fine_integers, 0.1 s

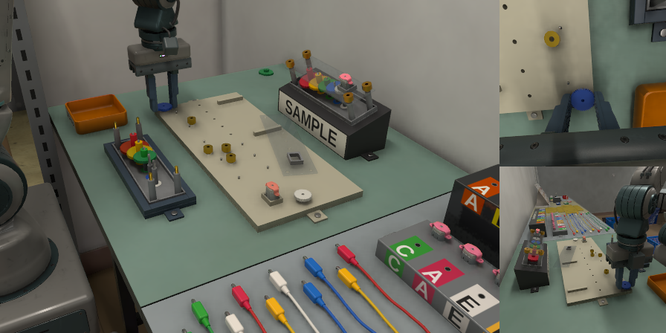R 409 195 849, 0 0 -100, -100 0 0, 30. Camera 112 -695 1275, 41 74 -53, 88 -48 1
40916,19531,84899,22170,-22225,-31,3018

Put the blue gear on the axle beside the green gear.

40930,19511,84921,22256,-22136,-31,26
